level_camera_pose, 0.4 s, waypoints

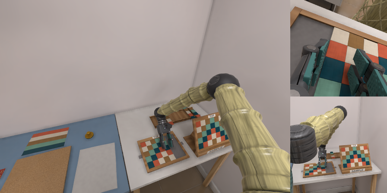R 156 760 515, 20 64 -74, -94 -8 -32, 45. Base. Camera 801, 0 56 83, 100 0 0
R539690379520564426406492468045 B500500500

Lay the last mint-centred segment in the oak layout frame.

R540683381516565426404492472045
